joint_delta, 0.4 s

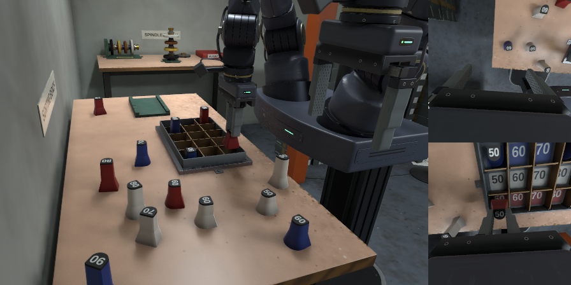R joints -44 47 -1 108 -22 41 62, 339 57 84, 0 0 -100, -1 -100 0, 23. L joints -1 2 -26 107 -19 65 -17, 341 400 228, 0 0 -100, 0 -100 0, 110. Torso joints 437. Base. Camera 644 700 364, -34 -85 -41, -93 35 5

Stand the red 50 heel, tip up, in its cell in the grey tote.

R501528492501494470505477 B500500500
